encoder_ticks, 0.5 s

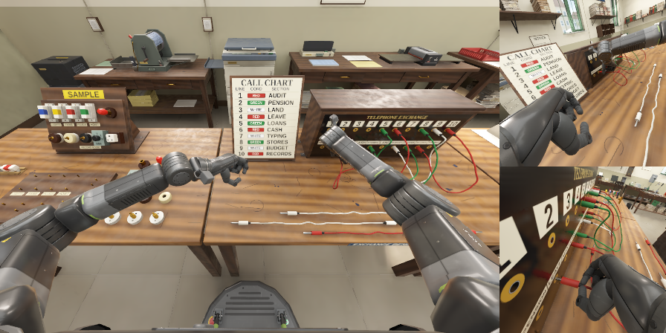R joints 62 32 -61 56 19 -84 128, 650 -413 71, 43 -4 -90, -10 -99 0, 0, tips 17 37 107, 19 53 109, 6 45 62, -10 43 56, -22 42 51. L joints 54 46 -66 113 61 -34 31, 453 24 156, 1 -52 -85, -77 54 -34, 7, tips 18 -31 106, 18 -63 108, 6 -43 74, -10 -40 66, -22 -39 59. Torso joints 320. Base. Head 0 46. Camera 83 0 611, 68 0 -73, 0 -100 0
2758,2410,1352,2690,2268,1089,3499,0,17,37,107,19,53,109,6,45,62,-10,43,56,-22,42,51,2661,2569,1300,3330,2744,1658,2405,7,18,-31,106,18,-63,108,6,-43,74,-10,-40,66,-22,-39,59,320,0,0,2048,2049,2569

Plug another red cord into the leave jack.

2791,2356,1352,2577,2260,1135,3472,0,19,50,99,22,39,99,6,45,62,-10,44,55,-22,42,51,2663,2567,1300,3326,2747,1659,2402,7,18,-31,106,18,-63,108,6,-43,73,-10,-40,66,-21,-39,59,320,0,0,2048,2049,2569
